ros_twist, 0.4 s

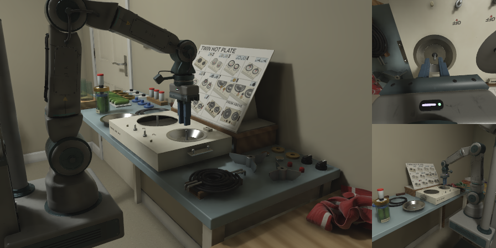R 425 -39 117, 0 -5 -100, -3 100 -5, 22. Base. Camera -83 -899 412, 49 82 -29, 86 -51 0

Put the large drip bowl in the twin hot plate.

twist: {linear: {x: -0.045, y: 0.278, z: 0.005}, angular: {x: 0.01, y: -0.01, z: 0.00}}
gripper: {position: 0.022}
cmd_vel: {linear: {x: 0.000, y: 0.000}, angular: {z: 0.000}}
